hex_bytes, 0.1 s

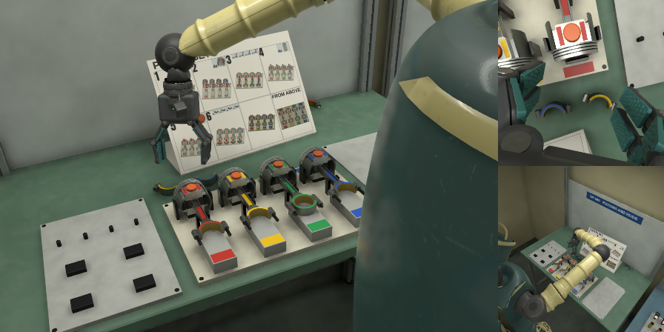R -179 569 973, -2 97 -23, -99 0 11, 92. Base. Camera 675, -3 52 85, 100 5 0

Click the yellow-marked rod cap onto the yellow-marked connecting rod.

7AA8C086F7EE7E68582DF800800800
